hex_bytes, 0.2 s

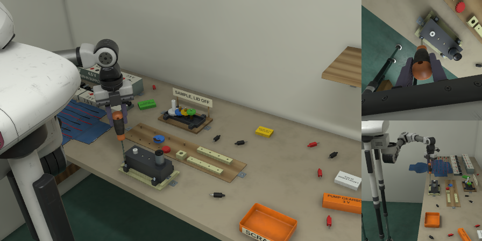R -235 681 1064, 0 100 -1, 96 0 26, 31. Camera 892, -3 55 84, 100 6 0

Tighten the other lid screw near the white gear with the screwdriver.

8038137F580F7EF24ACBF
